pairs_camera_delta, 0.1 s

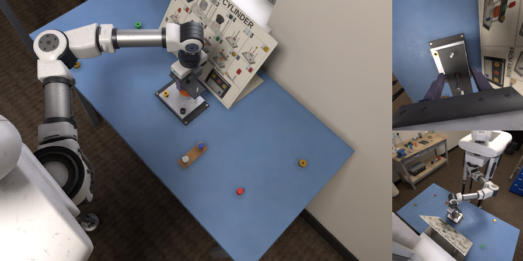R -29 -165 1054, -8 38 92, 72 -61 32, 62. Base. Camera 1021, 8 -38 -92

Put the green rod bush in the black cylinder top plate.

position x=-7 y=-21 z=-14 rotation rx=+0.2 ry=+0.4 rz=+0.9 grip=-3 | base forward=+0 left=+0 turn_left=+0.0
